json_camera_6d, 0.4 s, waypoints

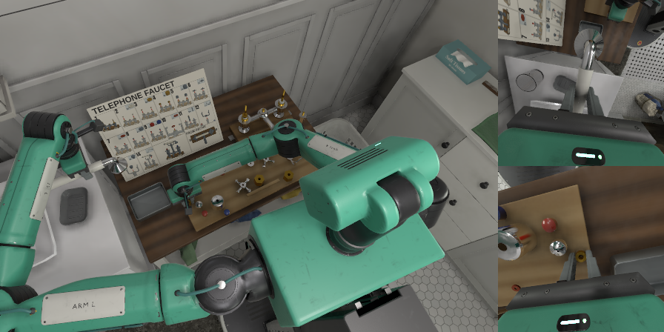R -232 137 1174, -6 47 88, -89 38 -26, 20. L -456 14 862, -7 46 88, 49 78 -38, 23. Base. Camera 1141, 7 -46 -88
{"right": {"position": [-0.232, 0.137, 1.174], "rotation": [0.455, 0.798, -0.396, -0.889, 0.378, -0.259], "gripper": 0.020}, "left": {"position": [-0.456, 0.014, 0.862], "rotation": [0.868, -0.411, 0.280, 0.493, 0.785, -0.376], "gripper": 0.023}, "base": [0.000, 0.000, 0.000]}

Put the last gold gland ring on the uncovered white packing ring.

{"right": {"position": [-0.229, 0.128, 1.162], "rotation": [0.454, 0.799, -0.394, -0.889, 0.377, -0.260], "gripper": 0.000}, "left": {"position": [-0.456, 0.014, 0.862], "rotation": [0.868, -0.411, 0.279, 0.493, 0.785, -0.376], "gripper": 0.000}, "base": [0.000, 0.000, 0.000]}
